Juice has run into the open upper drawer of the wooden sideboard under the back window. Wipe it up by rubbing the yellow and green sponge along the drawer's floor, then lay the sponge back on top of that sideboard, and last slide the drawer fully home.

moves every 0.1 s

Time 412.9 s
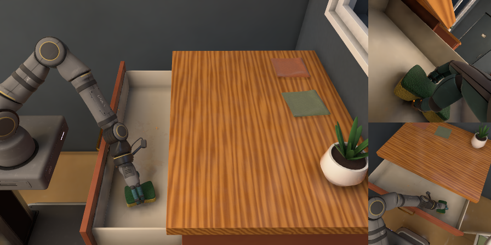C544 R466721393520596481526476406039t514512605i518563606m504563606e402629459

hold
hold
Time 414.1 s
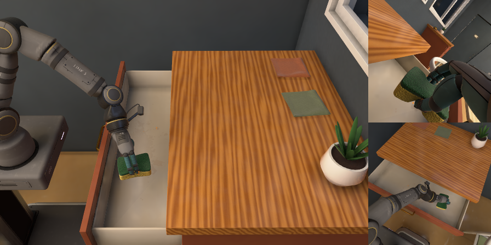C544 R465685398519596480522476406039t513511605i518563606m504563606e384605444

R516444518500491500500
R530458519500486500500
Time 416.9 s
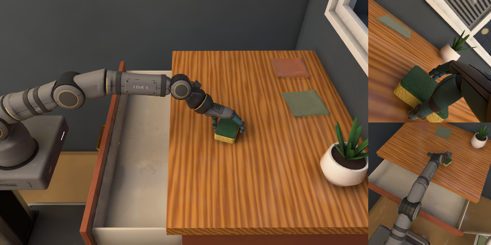C544 R537678428527596505591476467081t512493604i518587605m504588605e421640427

Rt501490497i500504499m500505499
Rt501493497
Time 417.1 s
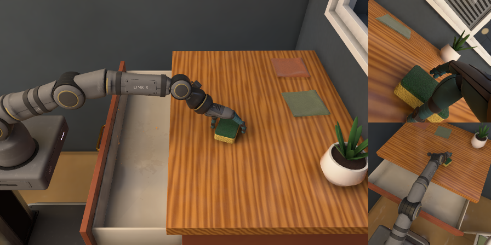C544 R537678428527596505591476467081t513487602i518590604m504590605e421640427

hold
Rt500499500
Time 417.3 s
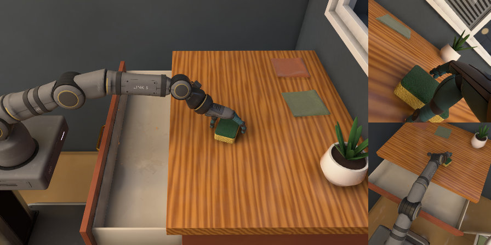C544 R537678428527596505591476467081t513485601i518589604m504590605e421640427

Rt500503502
Rt500505502
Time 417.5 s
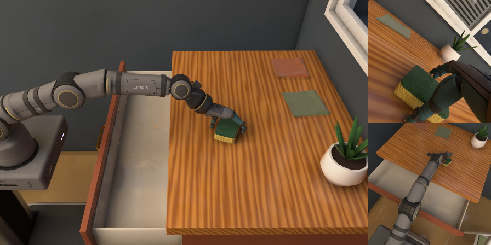C544 R537678428527596505591476467081t513486602i518589604m504590605e421640427

R500498499
R499489499t499503501
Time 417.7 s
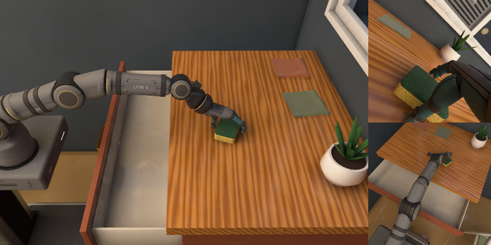C544 R537678428527596505591476467081t513488603i518589604m504590605e421640427

R498478500
R493468502500502500500
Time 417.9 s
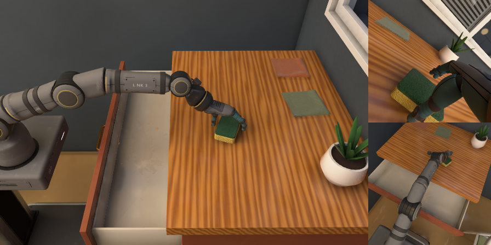C544 R537674428527596505591476467081t513489603i518589604m504590605e421639427

R486467506500504501500
R474476513500508502500
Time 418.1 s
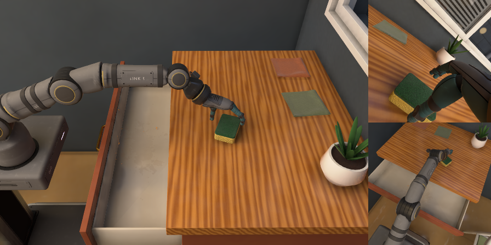C544 R534669430527596504590476464081t513490603i518589604m504590605e420636428

R463488520501511503500
R451499525501515503500
